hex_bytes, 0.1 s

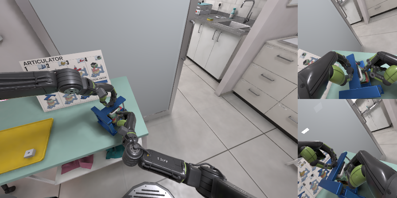R -156 462 340, -80 20 57, 58 0 81, 0, tips 21 44 81, 17 49 125, 6 44 74, -10 40 66, -22 39 60. L -189 416 372, 0 100 -1, -42 -1 -91, 20, tips 15 -30 124, 24 -66 125, 6 -63 125, -10 -42 56, -22 -42 51. Base. Camera 568, 0 72 69, 100 0 0

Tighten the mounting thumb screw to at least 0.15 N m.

7FF805800800800800FFF8008008008008008008008008008008008008008008007FB7F77FB7FE806984F1F800800800800800800800800800800800800800800800800800800
